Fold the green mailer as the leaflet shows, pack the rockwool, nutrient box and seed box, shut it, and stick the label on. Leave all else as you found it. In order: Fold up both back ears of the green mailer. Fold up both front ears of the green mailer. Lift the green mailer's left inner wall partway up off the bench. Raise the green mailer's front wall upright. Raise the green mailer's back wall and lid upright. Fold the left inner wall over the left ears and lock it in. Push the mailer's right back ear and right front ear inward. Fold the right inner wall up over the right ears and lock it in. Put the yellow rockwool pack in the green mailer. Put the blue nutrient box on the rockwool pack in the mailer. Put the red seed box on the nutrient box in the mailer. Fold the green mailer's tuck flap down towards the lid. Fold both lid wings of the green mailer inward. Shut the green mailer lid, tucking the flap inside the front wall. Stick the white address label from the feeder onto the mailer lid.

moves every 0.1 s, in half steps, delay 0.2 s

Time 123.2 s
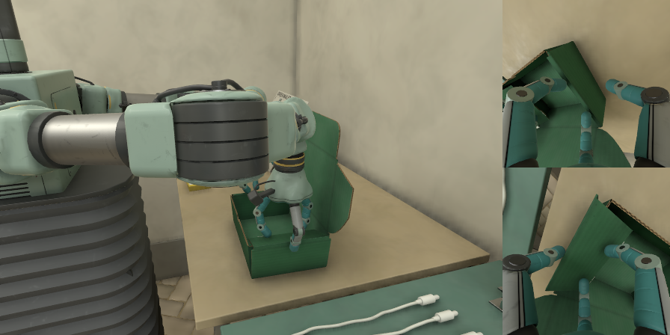C521 R516591393498600506479494597065t500457644i535515646m463514645e491522325 L502590452507594468479533592065t500541643i537480643m465481643e444541515

R496500511508500501500t500503500i501499499m501506499 Lm496502502
R496508511488500497500i502500499m501506499 Li502504502m496502502
R496514511467500493500i502501498 Lm496501502
R497518510451500490500i502503499 Li502503502
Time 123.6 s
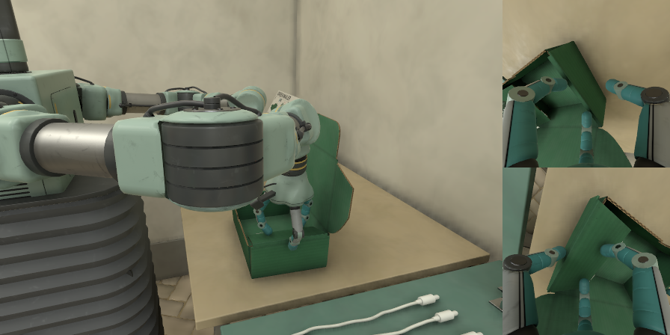C521 R515591395497599513479487597063t500459644i534513644m464519644e490524323 L502590452507595468479533592065t500541643i536481643m465481643e443541515

R497520510445500487500t500502499i503504499 Lm495501502
R499520506442500487500i503505500 Lm495501502
R498520501442500487500i502505500
R500516497449500486500i501505501
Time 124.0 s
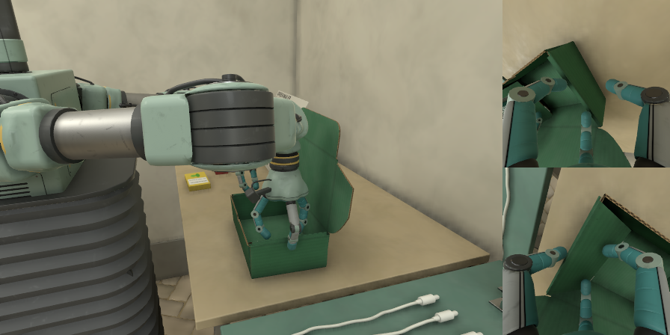C521 R515594395503599484479517596065t500460643i536516643m464520644e494519340 L502590452507595468479533592066t500541643i536480644m465480644e443541515

R501512494460500488500i500505501 Lm495501501
R503504488484500495500t500499500i499504501 Li502504501
R504498482506500501500 Lm494501501
R504494476522500506500i499500500m500501500
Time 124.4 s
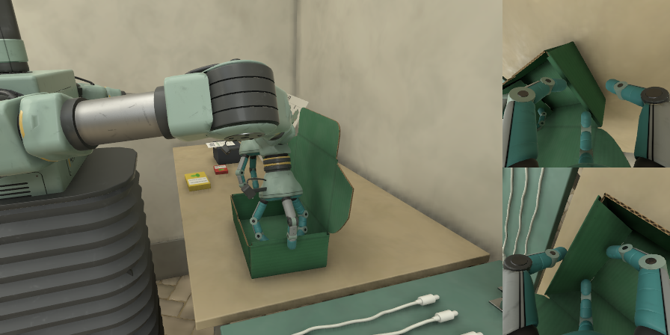C521 R515596394509591460481541589067t500460643i537522644m464520643e495516354 L502590452507594468479533592066t500541643i536479644m465479644e443541515

R504494476531500507500i499498499
R504496482m500499500
R501498489512500503500i500497500m500498500 Li503504501
Ri500496500
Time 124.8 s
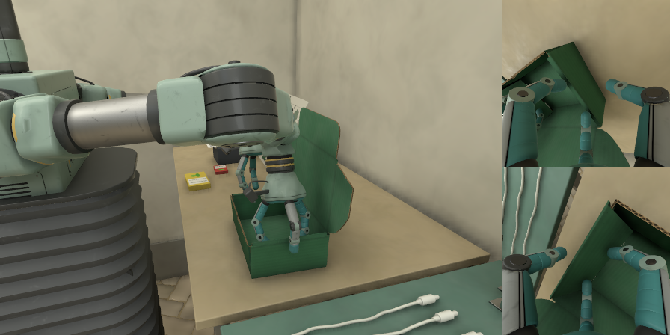C521 R516596391507596473479528594068t500459643i536523643m464523643e494517343 L502590452507594468479533592066t500541643i535479644m465479643e443541515

Rm500497500
Ri500496500 Li503505501
R502498499i500496500
R507496502485498497500i500496500m500498500
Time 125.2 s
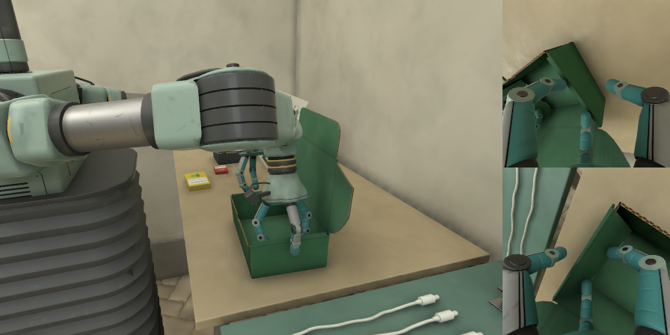C521 R516596391506596474479527594067t500459643i536522643m464521643e494518342 L502590452507594468479533592066t500541643i536479643m465479643e443541515

R515494509468494492500i500496500 Lm493502502
R518494516455492487500i500496500m500498500
R520494520451492485500i499496500m501500500
R519494518451492485500
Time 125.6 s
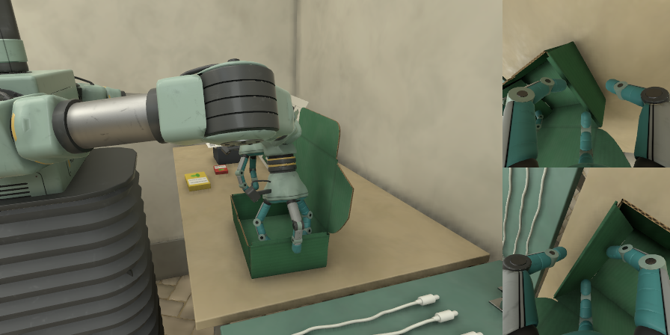C521 R518595392510592461478540589067t500459643i537521644m464520643e495515351 L502590452507595468479533592066t500541643i536479643m465479643e443541515

R519494515453488486500i498497500m500501500
R514498515467478490500i497498500
R510502513484468495500
R503506510497460500500i497499500
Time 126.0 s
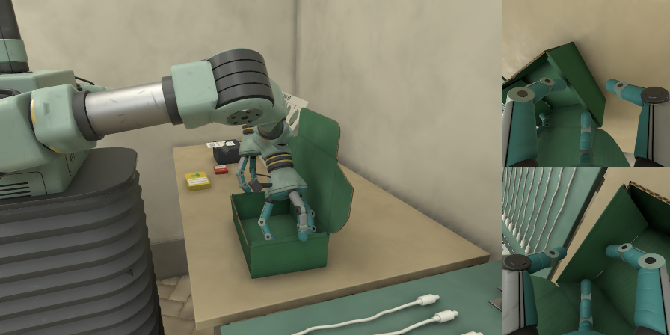C521 R521594394520577439477564574066t500459643i537519644m464520643e493513371 L502590452508594468479533592066t500541643i536479643m465479643e443541515

R499508508501456502500
R496510505501460502500i498500500
R495512504500464500500
R497516502500472497500 Li504505501m492502501
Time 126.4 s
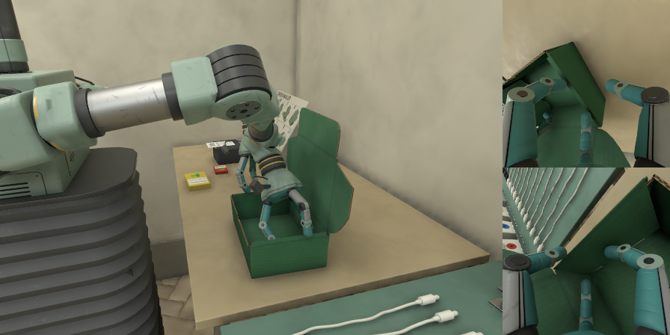C521 R522595396533576444461565565065t500459643i535519643m464520643e493512371 L502590452508594468479533592066t500541643i536479643m465479643e443541515

R497520502500478497500i500501500
R498522501500484497500t500503500
R498524501500488500500i502501500 L498518501m493502502
R501524502t500508500i503502501 L500510503
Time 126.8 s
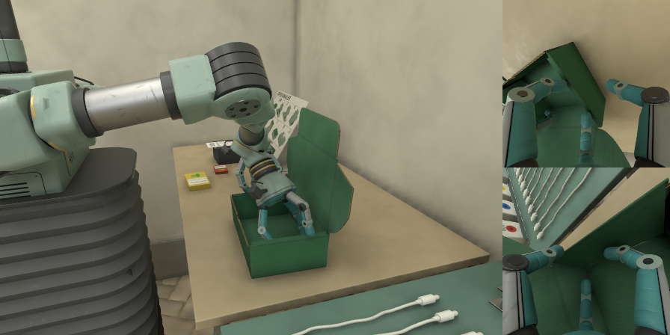C521 R521596397542575449454566559068t500453643i533519643m464520643e493512370 L502590452508594468479533592067t500541643i535479643m463479643e443541515

R503522500t500511500 L502502503
Rt500514499i504502501 L504494499496500501500
Rt500516499i505501502 L504490492489500499500i503505501m495502501
Rt500518498i506501502 L504494482488500497500i501503501
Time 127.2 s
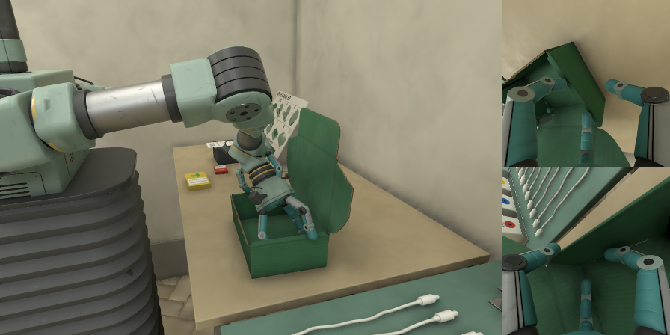C521 R522598397544574449453567558071t500449645i532521642m464520643e493513370 L502590452507595468479533592069t500541643i538482644m461480644e444540515

Rt500520497i507500502 L504500472i498498500m502499500
Rt500520496i507500502 L504518472i497496499m505498499
Rt500521496i508500502 L501530479i497496499m506498499
Rt500522495i508499502 L499536493m504499499
